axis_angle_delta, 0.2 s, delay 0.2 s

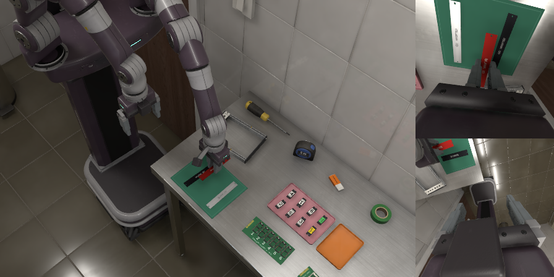R 406 -81 291, 0 0 -100, 0 -100 0, 94. L 550 78 58, 2 0 -100, -100 -7 -2, 19. Camera 1198 -435 1403, -46 34 -82, 62 79 -2

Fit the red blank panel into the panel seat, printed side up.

right position: 0.0 0.1 0.0; rotation: -0.54 -0.83 -0.10 0.1
left position: -3.0 10.3 0.5; rotation: 0.05 0.08 1.00 4.5; gripper: 0.9
